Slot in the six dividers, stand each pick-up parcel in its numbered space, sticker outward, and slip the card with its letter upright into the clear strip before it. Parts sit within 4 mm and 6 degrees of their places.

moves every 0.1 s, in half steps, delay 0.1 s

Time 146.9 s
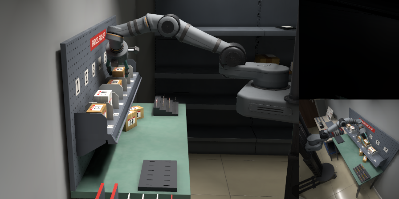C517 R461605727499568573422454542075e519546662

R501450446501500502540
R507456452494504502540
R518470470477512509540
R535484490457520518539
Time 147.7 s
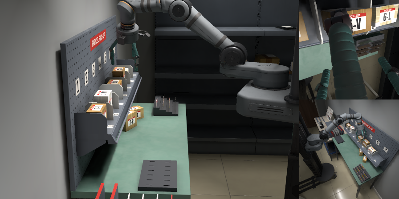C517 R476597716494596526447475581128e534529675

R568530497423536522500
R562538497421536523500
R551550496422536525500
R543560498424540526500
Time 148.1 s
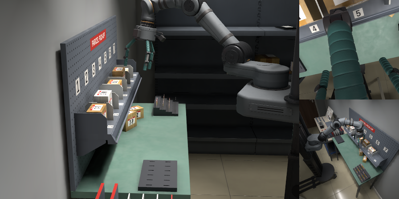C517 R489605714477594474471519594128e550528696

R537566498424542526500
R531568499429544527500
R523572500432548530500
R518572497436552531500
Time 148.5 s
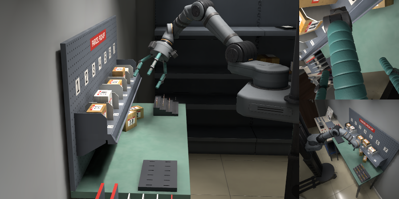C517 R495619713446562443491563577128e561539717

R510574497440556530500
R499578496443560527500
R488584495446566524500
R477584494452568520500
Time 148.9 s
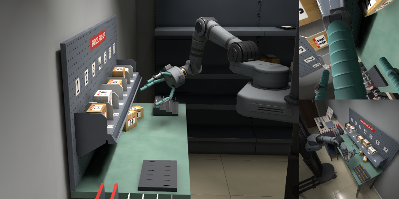C517 R494635713413523456502590544128e565562731

R473586491456572515500
R468586490459576508500
R460584491463578500500
R456576492468578497500
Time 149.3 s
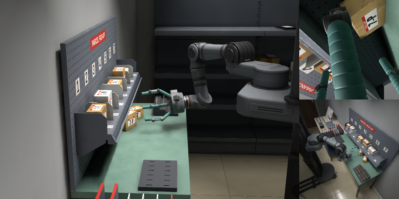C517 R487653712401509505509599510128e551591721

R455560490479574498500
R462540490490564501500e374536322
R474516495496542501500e424514372
R485502500499520502500
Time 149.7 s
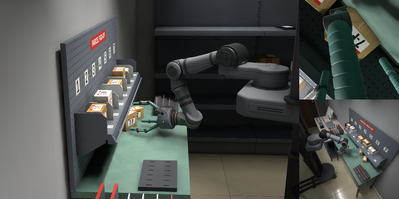C517 R479663710412511546510599495128e528600689

R495500504498508501500
hold
R497500497500500500500
hold
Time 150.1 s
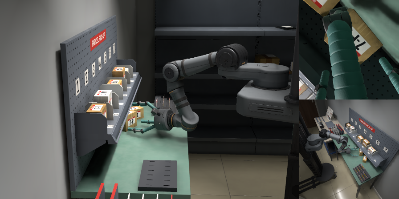C517 R478663710414511549509599494128e526600686

hold
hold
hold
R482504509500504500500
